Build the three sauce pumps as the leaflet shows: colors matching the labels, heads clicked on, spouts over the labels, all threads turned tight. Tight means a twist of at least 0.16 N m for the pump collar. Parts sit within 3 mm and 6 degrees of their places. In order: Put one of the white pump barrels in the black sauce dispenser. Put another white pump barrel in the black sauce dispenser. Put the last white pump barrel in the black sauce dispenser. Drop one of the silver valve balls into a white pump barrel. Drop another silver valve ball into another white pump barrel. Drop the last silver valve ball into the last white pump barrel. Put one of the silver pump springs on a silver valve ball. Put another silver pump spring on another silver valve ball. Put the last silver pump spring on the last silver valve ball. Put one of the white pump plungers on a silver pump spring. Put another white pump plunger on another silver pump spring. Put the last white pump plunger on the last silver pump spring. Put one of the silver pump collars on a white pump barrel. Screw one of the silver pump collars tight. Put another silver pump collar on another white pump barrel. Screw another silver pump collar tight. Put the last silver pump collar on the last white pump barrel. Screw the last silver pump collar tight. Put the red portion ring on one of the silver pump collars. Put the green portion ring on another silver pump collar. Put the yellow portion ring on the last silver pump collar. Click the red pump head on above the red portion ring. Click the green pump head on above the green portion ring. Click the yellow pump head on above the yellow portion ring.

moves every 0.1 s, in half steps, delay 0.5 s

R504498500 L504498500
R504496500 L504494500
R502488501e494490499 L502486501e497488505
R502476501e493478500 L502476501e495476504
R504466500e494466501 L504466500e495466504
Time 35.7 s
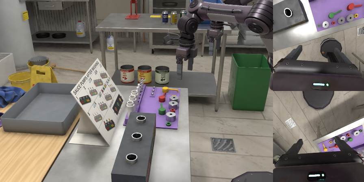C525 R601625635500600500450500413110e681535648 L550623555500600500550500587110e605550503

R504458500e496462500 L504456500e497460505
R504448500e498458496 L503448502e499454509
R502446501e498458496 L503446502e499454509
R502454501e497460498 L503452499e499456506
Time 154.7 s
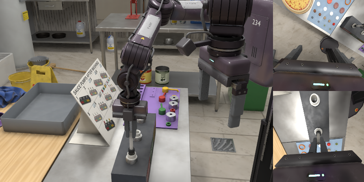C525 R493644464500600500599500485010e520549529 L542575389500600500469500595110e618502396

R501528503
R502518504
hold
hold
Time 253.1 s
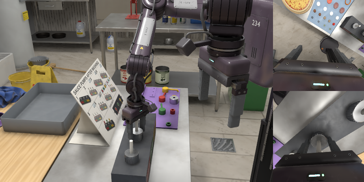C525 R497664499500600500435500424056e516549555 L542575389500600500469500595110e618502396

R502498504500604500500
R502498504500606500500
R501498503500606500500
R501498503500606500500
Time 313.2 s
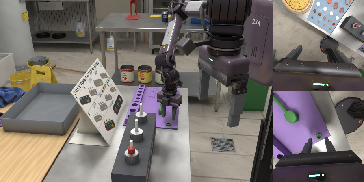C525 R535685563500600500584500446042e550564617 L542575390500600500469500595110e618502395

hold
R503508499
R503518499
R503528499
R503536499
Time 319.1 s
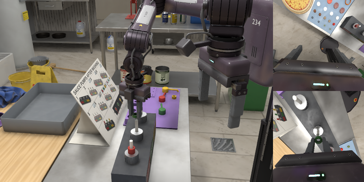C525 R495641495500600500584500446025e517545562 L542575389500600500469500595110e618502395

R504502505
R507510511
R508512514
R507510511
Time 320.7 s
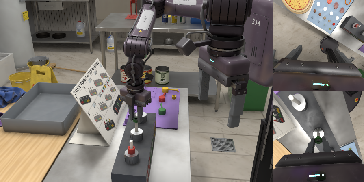C525 R497647498500600500584500446025e516549563 L542575389500600500469500595110e618502395

R502498504
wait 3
R501514503
R501530503
R503542502
R502544501
R502536504
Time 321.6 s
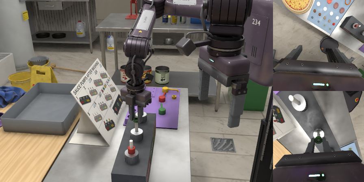C525 R497647498500600500584500446025e516549563 L542575389500600500469500595110e618502395

R503522502499500502513
hold
hold
hold
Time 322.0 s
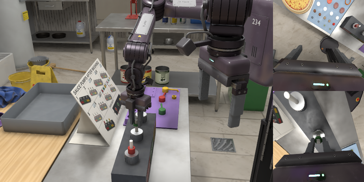C525 R497655498500600500584500446025e516554562 L542575389500600500469500595110e618502395

R501500503
hold
hold
hold
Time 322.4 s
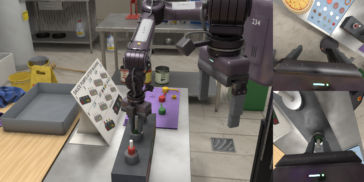C525 R497659498499600500584500446038e516555561 L542575389500600500469500595110e618502395

R502480504500500500504e500482496
R505458508e501470506
R510432522
R519420542
R526430568
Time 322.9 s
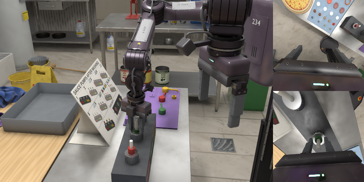C525 R497659498499600500584500446038e516555561 L542575389500600500469500595110e618502395

R534454589
R539480600
R540498602
R540510602e548506589
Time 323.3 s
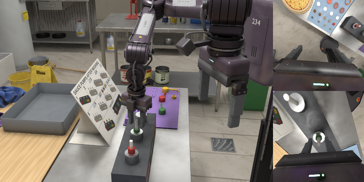C525 R498648501499600500584501446042e517547569 L542575389500600500469500595110e618502395

R540518602e554510583
R539526600
R539530597
R539534597
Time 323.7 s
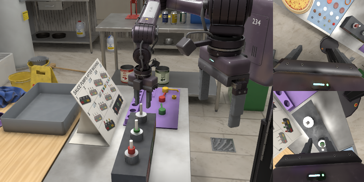C525 R505640520499600500584501446042e525545590 L542575390500600500469500595110e618502395

R539534597
R540538595
R538540594
R538540594
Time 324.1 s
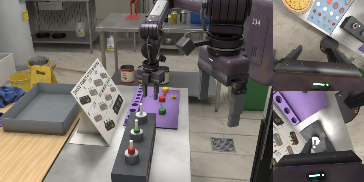C525 R514645542499600500584500446042e540550609 L542575390500600500469500595110e618502395

R538540594e590514533
R538540594
R538540594
R536540593
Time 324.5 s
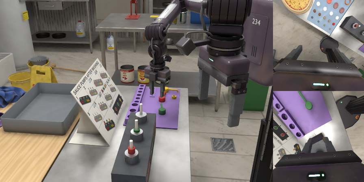C525 R522653564500600500584500446042e561557623 L542575390500600500469500595110e618502395

R536542593
R536542593e553496502
R539540593e546498498
R539540593e536498499
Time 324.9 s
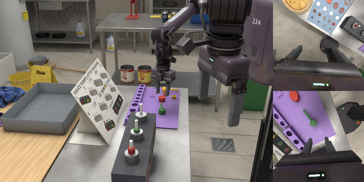C525 R530662585500600500584500446042e581559629 L542575390500600500469500595110e618502395

R537540591e522494499
R537540591e513498498
R535536588e503498499
R527528566e496504500
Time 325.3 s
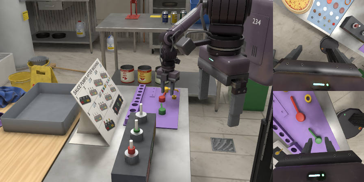C525 R539673608500600500584500446042e594558630 L542575390500600500469500595110e618502395

R519518542
R509506520
hold
R503498499
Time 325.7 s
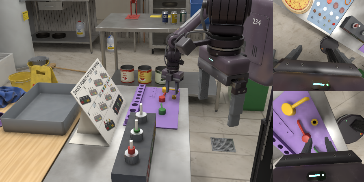C525 R546682628500600500584500446042e597557629 L542575390500600500469500595110e617502395

hold
hold
hold
hold
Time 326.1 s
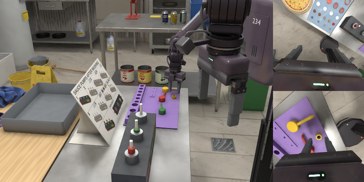C525 R549685635500600500584500446042e597557629 L542575390500600500469500595110e617502395

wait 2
R500514496
R501532494
R500538496e442502502
R501534498e439496500
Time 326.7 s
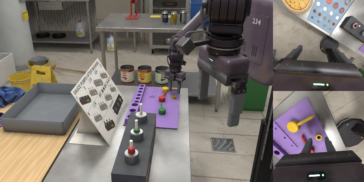C525 R549685635500600500584500446042e597557629 L542575390500600500469500595110e617502395

R503520499
R503506499
hold
R504496500500500500478
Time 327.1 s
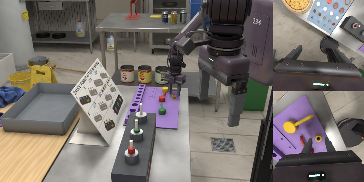C525 R548691634500600500584500446042e590558630 L542575390500600500469500595110e617502395

hold
hold
R501500498
hold
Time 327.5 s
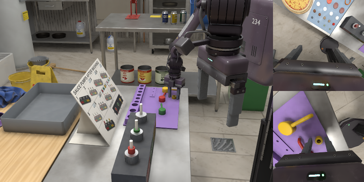C525 R548694634500600500584500446042e585558629 L542575390500600500469500595110e618502395

hold
hold
R501498498500500500493
R501498498500500500504
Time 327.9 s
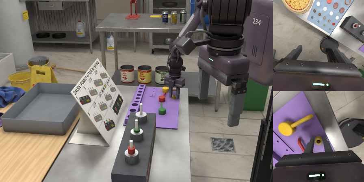C525 R549693634500600500584500446025e586558629 L542575390500600500469500595110e617502395

hold
hold
hold
hold
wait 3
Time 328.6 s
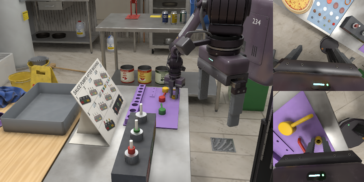C525 R548693634500600500584500446025e585558629 L542575390500600500469500595110e617502395

R503498495
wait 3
R500482493
R494462482e516480501 Le497500501
R482446456e509470501 Le497500501
R472442428
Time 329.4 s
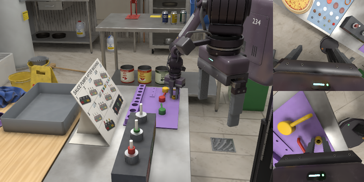C525 R549693633500600500584500446025e586558629 L542575390500600500469500595110e617502395

R462444413
R458450408
R459454406
R459454406
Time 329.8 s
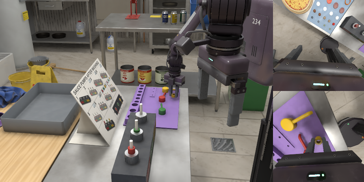C525 R546685627500600500584500446025e589554630 L542575390500600500469500595110e617502395

R459454406
R459454406
R459454406
R459454406
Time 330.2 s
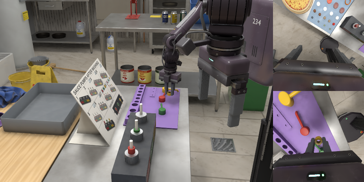C525 R537675609500600500584500446025e587553630 L542575390500600500469500595110e617502395

R458454408
R458454408
R459454406
R461454407e407498456
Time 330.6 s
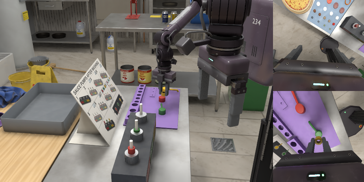C525 R528665589500600500584500446025e577556628 L542575390500600500469500595110e618502395

R461454407e405490448
R459454406
R460454409
R461454407e422468425
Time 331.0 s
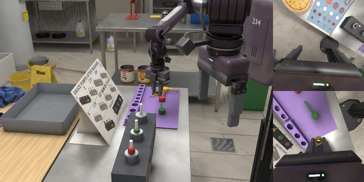C525 R517654566500600500584500446025e559558623 L542575390500600500469500595110e618502395

R461456407e424450413
R462464413e438444414
R472488435e456462430
R484508462e474484455
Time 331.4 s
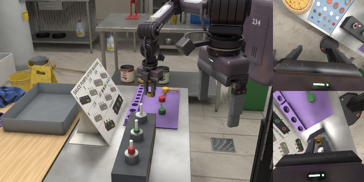C525 R509645548500600500584500446025e541556611 L542575390500600500469500595110e618502395

R496512488
R502506501
R502500504
hold
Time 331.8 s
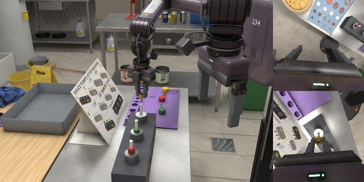C525 R500639528500600501584500446025e527545594 L542575389500600500469500595110e618502395

hold
hold
hold
R501500503
